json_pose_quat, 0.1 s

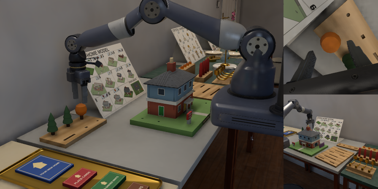R 705 149 109, 0 1 -100, -92 40 0, 64. Base. Camera -77 1117 509, 44 -85 -30, -89 -45 -1
{"arm": {"position": [0.705, 0.149, 0.109], "rotation": [0.003, -0.547, 0.837, 0.002], "gripper": 0.064}, "base": [0.000, 0.000, 0.000]}

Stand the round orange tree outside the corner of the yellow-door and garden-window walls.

{"arm": {"position": [0.705, 0.149, 0.094]}}
